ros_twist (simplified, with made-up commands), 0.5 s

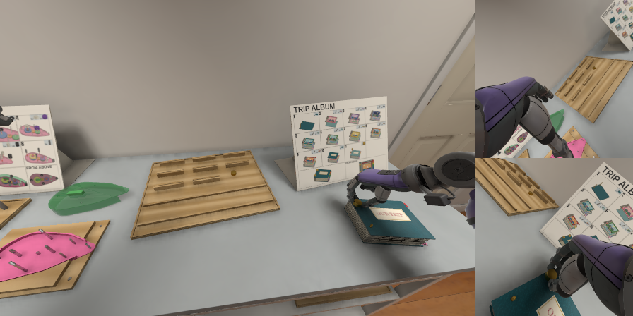R 559 -290 59, 0 0 -100, 76 65 0, 12, tips 11 35 123, 24 63 125, 6 60 124, -10 43 56. L 290 380 362, 0 0 -100, -100 0 0, 96, tips 15 12 123, 21 -106 124, 4 -106 125, -13 -107 122. Base. Head 9 36. Camera 188 14 452, 79 13 -59, 16 -99 0

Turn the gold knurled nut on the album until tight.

right_twist: {linear: {x: 0.000, y: -0.002, z: 0.009}, angular: {x: 0.00, y: 0.01, z: 0.38}}
right_gripper: {position: 0.020}
right_thumb: {thumb_x: -0.010, thumb_y: -0.018, thumb_z: 0.003}
right_index: {index_x: 0.003, index_y: 0.015, index_z: 0.003}
right_middle: {middle_x: 0.000, middle_y: 0.014, middle_z: 0.002}
right_ring: {ring_x: 0.000, ring_y: 0.000, ring_z: 0.000}
left_twist: {linear: {x: 0.000, y: 0.000, z: 0.000}, angular: {x: 0.00, y: 0.00, z: 0.00}}
left_gripper: {position: 0.096}
left_thumb: {thumb_x: 0.000, thumb_y: 0.000, thumb_z: 0.000}
left_index: {index_x: 0.000, index_y: 0.000, index_z: 0.000}
left_middle: {middle_x: 0.000, middle_y: 0.000, middle_z: 0.000}
left_ring: {ring_x: 0.000, ring_y: 0.000, ring_z: 0.000}
cmd_vel: {linear: {x: 0.000, y: 0.000}, angular: {z: 0.000}}
head: {pan: 0.00, tilt: 0.00}
